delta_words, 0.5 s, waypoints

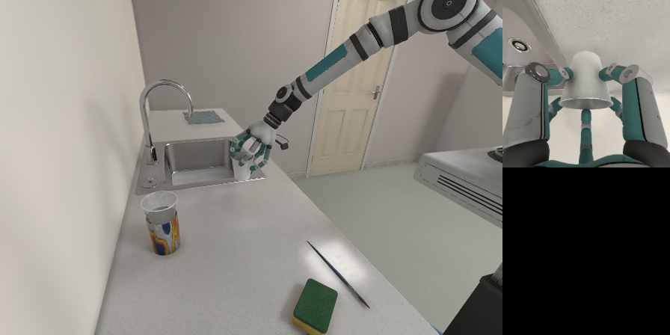R -16 338 735, -56 82 -11, -54 -46 -70, 71, tips 0 -45 146, 42 -13 146, 26 36 146, -24 32 145, -43 -14 147. Camera 472, 1 45 89, 100 -3 0

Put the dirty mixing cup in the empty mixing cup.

R left 51 up 102 near 74 cw 3 close 15t500504499i494501498m496494498r501498500l508501498
